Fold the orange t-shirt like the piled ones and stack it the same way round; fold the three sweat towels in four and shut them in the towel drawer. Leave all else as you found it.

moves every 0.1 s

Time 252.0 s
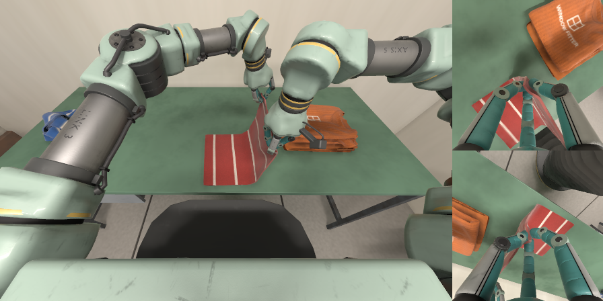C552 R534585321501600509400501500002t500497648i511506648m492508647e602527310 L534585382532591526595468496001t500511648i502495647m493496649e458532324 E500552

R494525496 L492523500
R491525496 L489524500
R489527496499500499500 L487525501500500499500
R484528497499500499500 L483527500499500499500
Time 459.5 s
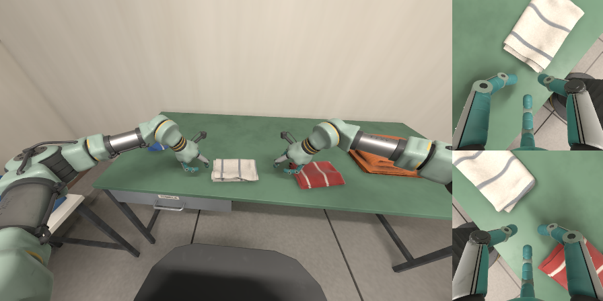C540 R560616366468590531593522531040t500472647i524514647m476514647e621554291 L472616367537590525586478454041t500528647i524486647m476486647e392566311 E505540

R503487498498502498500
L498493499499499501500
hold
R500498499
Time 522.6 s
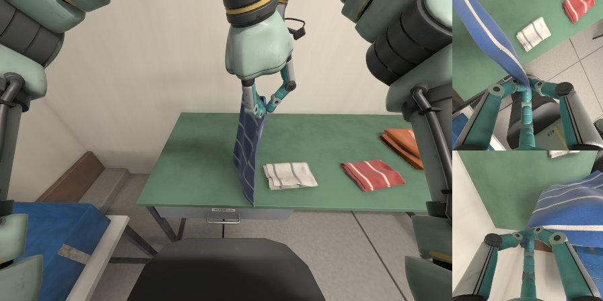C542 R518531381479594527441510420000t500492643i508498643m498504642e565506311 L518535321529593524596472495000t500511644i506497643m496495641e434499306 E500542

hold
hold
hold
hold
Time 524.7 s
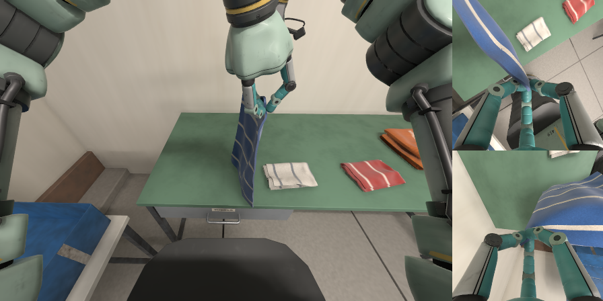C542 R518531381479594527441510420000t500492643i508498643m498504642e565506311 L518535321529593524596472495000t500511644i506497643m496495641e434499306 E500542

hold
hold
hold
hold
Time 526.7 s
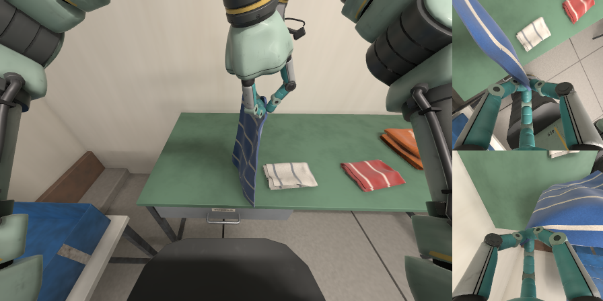C542 R518531381479594527441510420000t500492643i508498643m498504642e565506311 L518535321529593524596472495000t500511644i506497643m496495641e434499306 E500542

R496502497 L493501499500500501500
R491504497 L486504499499500502500
R487507497 L479506499498500503500
R484508497 L475508498498500504500
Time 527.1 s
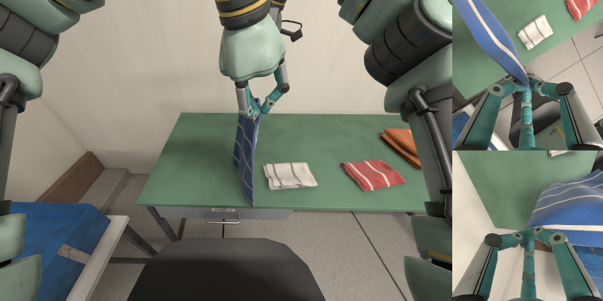C542 R516532381479594527441510420000t500492643i508498643m498504642e564506311 L515536321527593523596473496000t500511644i506497643m496495641e431500306 E500542

R482509496500500501500 L472509498498500504500
R481510496 L470510498498499504500
R479511496499500501500 L468511499498499504500
R478512496 L467511499498500505500
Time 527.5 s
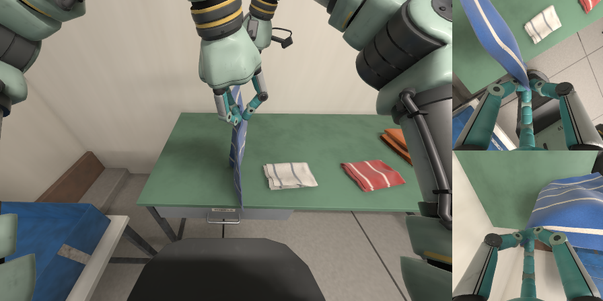C542 R511536380479594527441509420000t500492643i508498643m498504642e563508313 L505540321523595521597477497000t500511644i506497643m496495641e424501306 E500542

R477512496 L465512499497500505500
R477513496 L465513498497500504500
R476514496500500501500 L466514498498500504500
R476515497 L467515499498500504500
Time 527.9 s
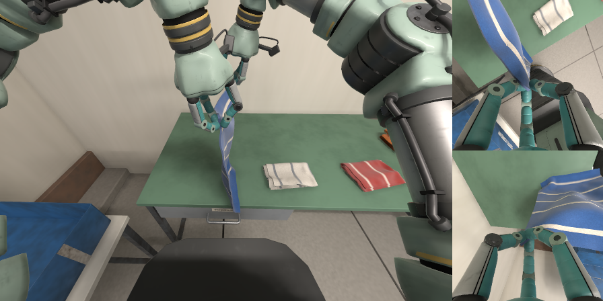C542 R503541379478594526441509420000t500492643i508498643m498504642e559511314 L494544321519597518598482497000t500511644i506497643m496495641e416504304 E500542

R476515497 L469515499498500505500
R476516498 L471516499498500504500
R475518498500499501500 L473517498498500504500
R475520498 L475520498498500504500
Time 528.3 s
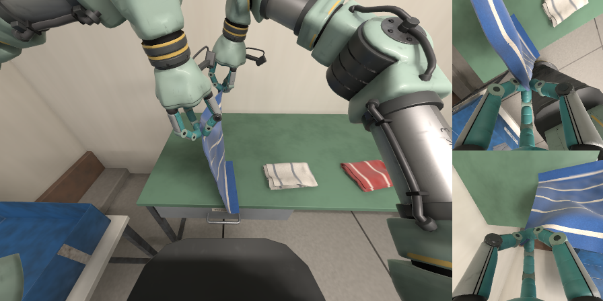C542 R495546379478594526441508420000t500492643i508498643m498504642e555514316 L484550321514598516599486498000t500511644i506497643m496495641e408507303 E500542

R474523498 L477522498498499504500
R474526499500500502500 L478525498498500504500
R473528499501500502500 L479528498499500504500
R472529499 L480529498499500503500
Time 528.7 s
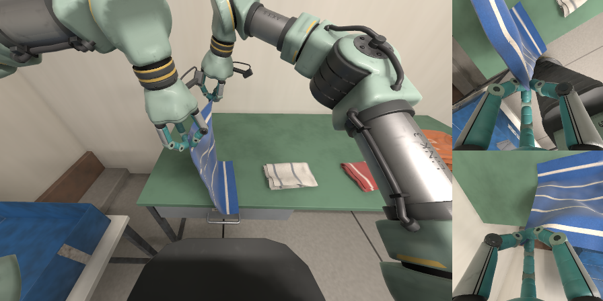C542 R486555379476594526441507420000t500492643i508498643m498504642e550519318 L476558320510599514600490498000t500511644i506497643m496495641e402512302 E500542

R471529498501500502500 L480530498499500503500
R470530498 L480530498498500503500
R471528498501500502500 L480528498498500504500
R472527498 L480527498
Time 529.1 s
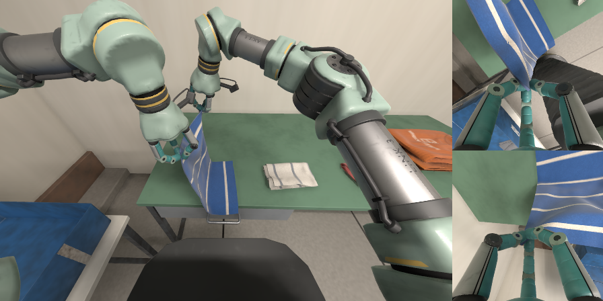C542 R476565379475593526441507419000t500492643i508498643m498504642e545525320 L469568320506599512600494498000t500511644i506497643m496495641e397517302 E500542

R472524499501500502500 L479524499499500503500
R470523498501500502500 L478523499499499503500
R468521498501500503500 L476521499
R467520499502500503500 L475520499499500502500
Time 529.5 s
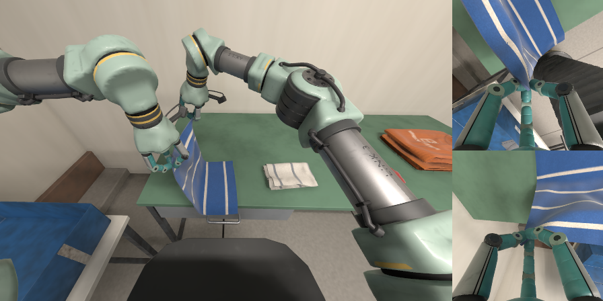C542 R466573379473592527441506419000t500492643i508498643m498504642e537531321 L462577320503599511600497499000t500511644i506497643m496495641e391522300 E500542

R467519499 L474519499499500502500
R468518499502500502500 L475518499499500503500
R471517498502500503500 L477518499
R475518498 L480518499499500503500
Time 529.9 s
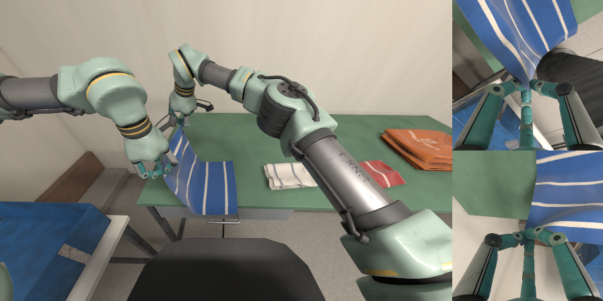C542 R455580379471591528441506419000t500492643i508498643m498504642e528536319 L453583320501600510600499499000t500511644i506497643m496495641e385526296 E500542

R481518498501500503500 L485518499
R486520498501500503500 L490519499499500502500
R494520499 L496519499
R500521498 L501520499500500502500
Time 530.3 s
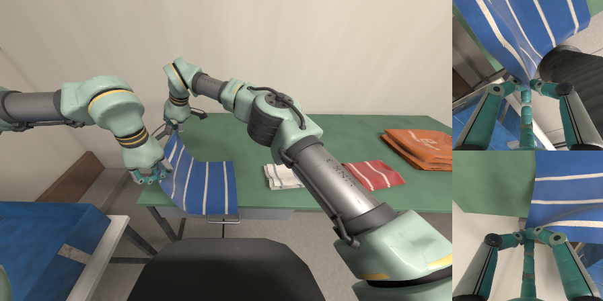C542 R449586380468590529441505419000t500492643i508498643m498504642e524541319 L449590320499600509600501499000t500511644i506497643m496495641e383530295 E500542

R505523498500500501500 L505520499
R508524498 L508521499i470517471
R510525498499500501500 L510521499
R512524498 L512522499500500501500
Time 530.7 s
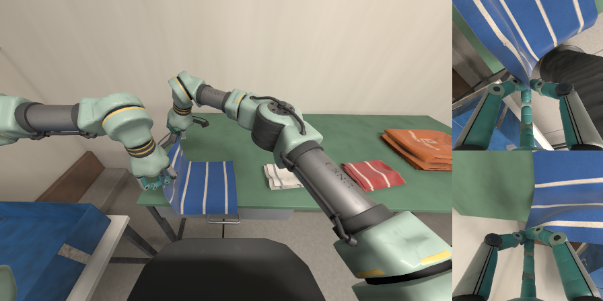C542 R451594380467590529441505419000t500492643i508498643m498504642e527546321 L450597320498600509600502499000t500511644i506497643m496495641e384534298 E500542

R516526498498499501500 L516524498
R522528498 L521526498
R529531498497499500500 L528530498499500500500
R535531498497500500500 L534531498
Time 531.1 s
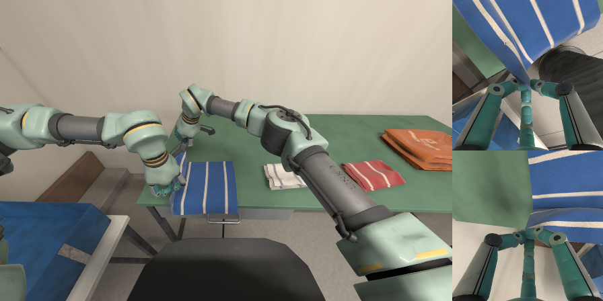C542 R457604379467590527442503419000t500492643i508498643m498504642e535552323 L456606320497600508600503499000t500511644i506497643m496495641e390539304 E500542

R538531498496500500500e532526505 L537532498499500500500
R538529498496500500500 L538530499
R534525498496499500500 L533526498499500500500
R527520498497499499500 L527521498
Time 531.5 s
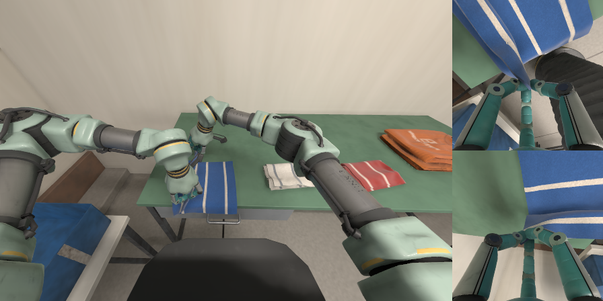C542 R468614379467591523442499419000t500492643i508498643m498504642e545559325 L467617320496600507600504499000t500511644i506497643m496495641e401546313 E500542

R518512498 L517513498
R509505498
R504501499499500500500
L502499499
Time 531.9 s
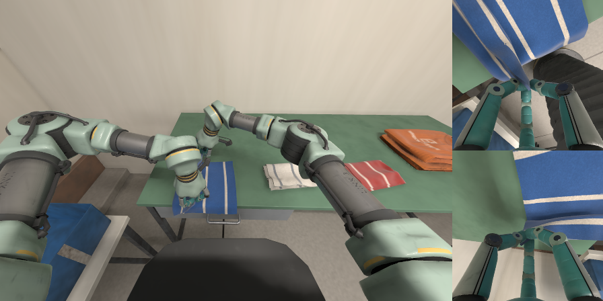C542 R472618379467592521442498418000t500492643i508498643m498504642e549561325 L471620320497600506600504499000t500511644i506497643m496495641e405549315 E500542

hold
hold
hold
hold
hold
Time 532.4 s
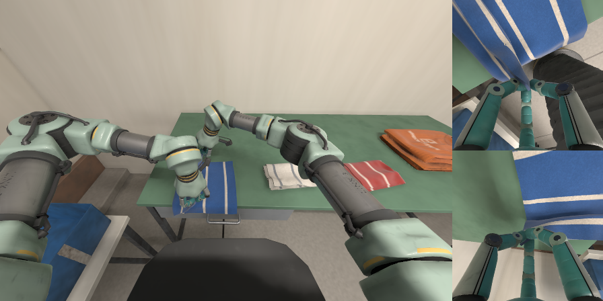C542 R472618379467592521442498418000t500492643i508498643m498504642e549562325 L472620320497600506600503499000t500511644i506497643m496495641e405549315 E500542

hold
hold
hold
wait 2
R507502499 L506502499
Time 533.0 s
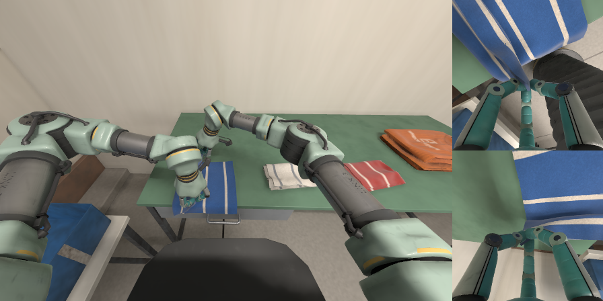C542 R472618379467592521442498418000t500492643i508498643m498504642e549562325 L472620320497600506600503499000t500511644i506497643m496495641e405549315 E500542

R512506500499500500500 L513506500
R519511501498500499500 L520511500
R523514501497500499500 L525513500
R526516501497500499500 L527515500
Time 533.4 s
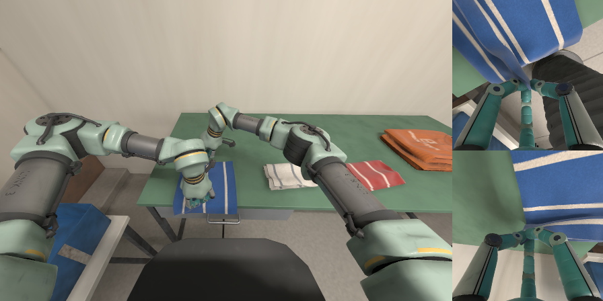C542 R477621380468593519442497418000t500492643i508498643m498504642e552563325 L477623320497600506600503499000t500511644i506497643m496495641e410551318 E500542

R527516501497500499500 L528515500
R526515501497500499500 L528515500
R525514502497500499500 L527513500
R524513501 L525511500
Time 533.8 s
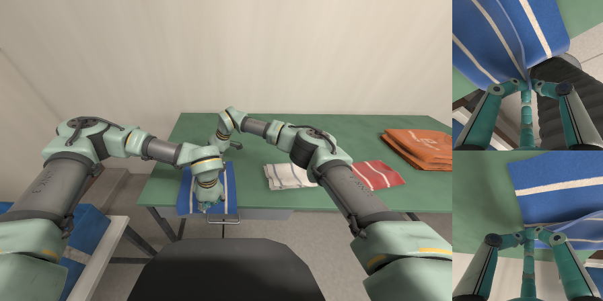C542 R485627380469594516443495418000t500492643i508498643m498504642e556566324 L485628321496600506600504499000t500511644i506497643m496495641e419555321 E500542

R523511501 L523510500
R523509501 L522509499
R523508500 L522508499
R523508500 L522508499
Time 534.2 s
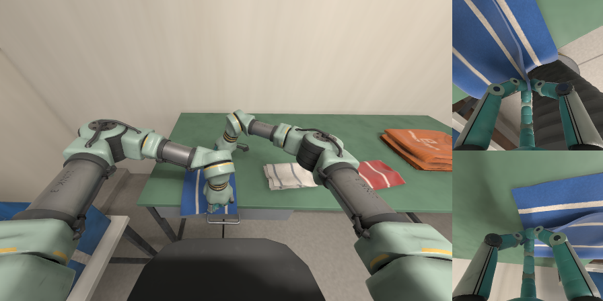C542 R493631381469594515443494418000t500492643i508498643m498504642e562568324 L493632321496600506600504499000t500511644i506497643m496495641e427558323 E500542

R521508500 L521507500
R520507501 L519506500
R518506501 L517505500
R515504500 L514504499
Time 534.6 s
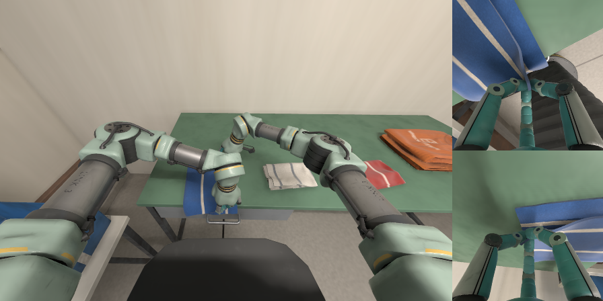C542 R499633382469594515443494418000t500492643i508498643m498504642e567570323 L499635321496600506600504499000t500511644i506497643m496495641e433560324 E500542

R511503499 L511503499
R507501499 L507502499
R504500499
hold
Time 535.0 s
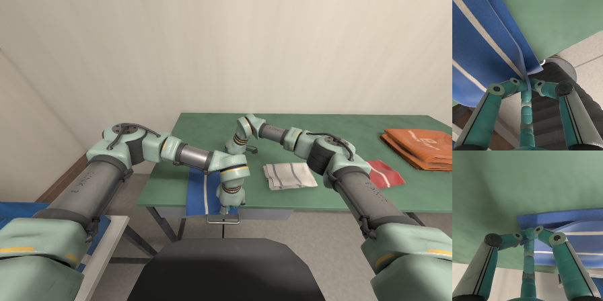C542 R502635382469594515443494418000t500492643i508498643m498504642e569570322 L502636321496600506600504499000t500511644i506497643m496495641e436561324 E500542

hold
hold
hold
hold
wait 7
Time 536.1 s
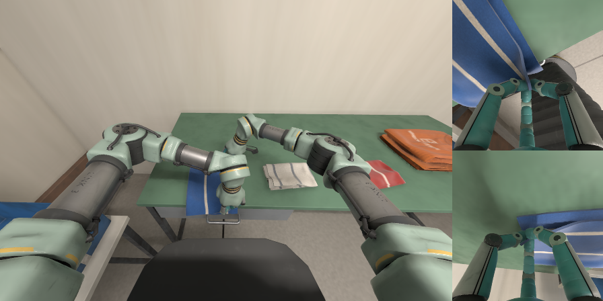C542 R502635382469594515443494418000t500492643i508498643m498504642e569571322 L502636321497600506600503499000t500511644i506497643m496495641e436562324 E500542

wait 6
R500499498
R501501498 L500500499
R501503499 L500502499
R502505499 L501503499
